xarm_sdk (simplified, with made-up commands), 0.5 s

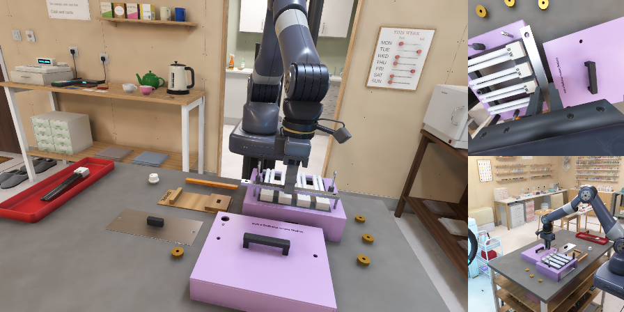R 564 121 1008, 0 0 -100, 100 1 0, 15. Base. Camera 1094 84 1290, -91 -16 -39, -20 98 6
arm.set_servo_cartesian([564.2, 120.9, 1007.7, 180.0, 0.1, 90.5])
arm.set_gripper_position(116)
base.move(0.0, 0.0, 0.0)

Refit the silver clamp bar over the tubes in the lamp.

arm.set_servo_cartesian([522.6, 139.5, 1005.9, 180.2, 0.0, 90.5])
arm.set_gripper_position(61)
